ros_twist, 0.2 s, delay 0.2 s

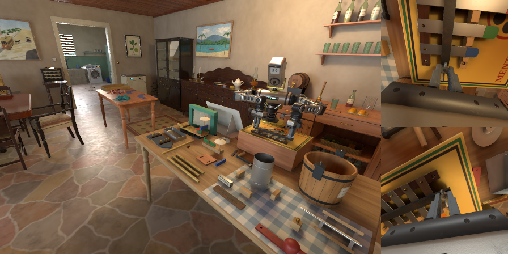R 507 -9 207, 0 0 -100, -42 -91 0, 17. L 572 247 207, 0 0 -100, -92 39 0, 17. Base. Camera 1896 289 729, -76 -52 -39, -57 82 2

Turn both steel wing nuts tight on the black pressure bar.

right_twist: {linear: {x: 0.000, y: 0.000, z: 0.000}, angular: {x: 0.00, y: 0.00, z: -2.09}}
right_gripper: {position: 0.000}
left_twist: {linear: {x: 0.002, y: -0.001, z: -0.001}, angular: {x: 0.01, y: 0.00, z: -2.09}}
left_gripper: {position: 0.000}
cmd_vel: {linear: {x: 0.000, y: 0.000}, angular: {z: 0.00}}
